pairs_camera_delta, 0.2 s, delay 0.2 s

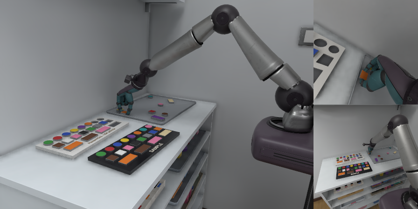R -145 31 1135, -5 96 26, -83 -18 52, 12, tips 15 28 124, 16 66 125, 6 43 71, -10 40 63, -21 40 56. Base. Camera 362, 5 -96 -27

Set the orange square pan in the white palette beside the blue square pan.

position x=-24 y=-14 z=-61 rotation rx=+0.3 ry=-4.4 rz=-1.3 grip=-12 thumb thumb_x=+1 thumb_y=+10 thumb_z=-2 index index_x=+1 index_y=-10 index_z=-2 middle middle_x=+0 middle_y=+0 middle_z=-4 ring ring_x=+0 ring_y=+0 ring_z=-4 little little_x=+0 little_y=+1 little_z=-3 | base forward=+0 left=+0 turn_left=+0.0
